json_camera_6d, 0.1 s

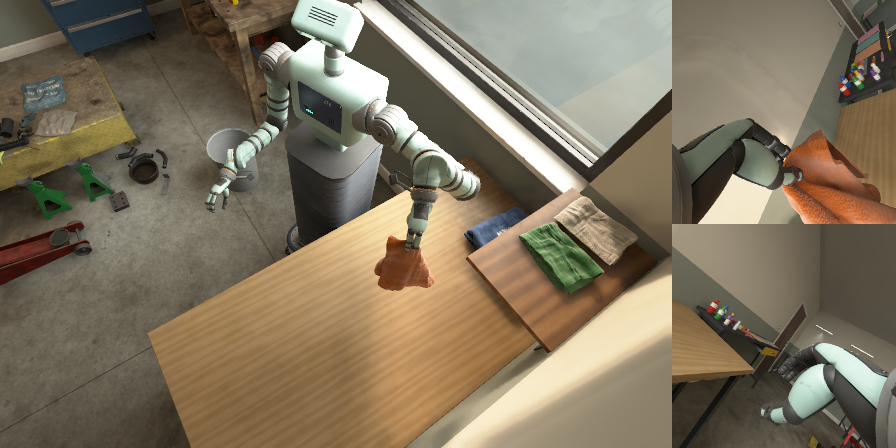R -446 -60 1354, -16 91 39, -48 27 -83, 42, tips 13 12 105, 18 67 105, 4 67 105. L 185 52 898, -6 74 67, 12 -66 74, 6, tips 15 -26 105, 18 -51 108, 4 -37 97. Base. Camera 1342, 3 -48 -88
{"right": {"position": [-0.446, -0.060, 1.354], "rotation": [0.862, 0.324, -0.391, -0.480, 0.273, -0.834], "gripper": 0.042, "thumb": [0.013, 0.012, 0.105], "index": [0.018, 0.067, 0.105], "middle": [0.004, 0.067, 0.105]}, "left": {"position": [0.185, 0.052, 0.898], "rotation": [-0.990, -0.128, 0.051, 0.124, -0.660, 0.741], "gripper": 0.006, "thumb": [0.015, -0.026, 0.105], "index": [0.018, -0.051, 0.108], "middle": [0.004, -0.037, 0.097]}, "base": [0.000, 0.000, 0.000]}

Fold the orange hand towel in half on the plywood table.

{"right": {"position": [-0.446, -0.060, 1.354], "rotation": [0.862, 0.323, -0.391, -0.481, 0.273, -0.833], "gripper": 0.043, "thumb": [0.013, 0.012, 0.105], "index": [0.017, 0.067, 0.105], "middle": [0.004, 0.067, 0.105]}, "left": {"position": [0.157, 0.050, 0.906], "rotation": [-0.984, -0.164, 0.067, 0.162, -0.674, 0.721], "gripper": 0.002, "thumb": [0.013, -0.029, 0.105], "index": [0.018, -0.053, 0.108], "middle": [0.004, -0.036, 0.097]}, "base": [0.000, 0.000, 0.000]}
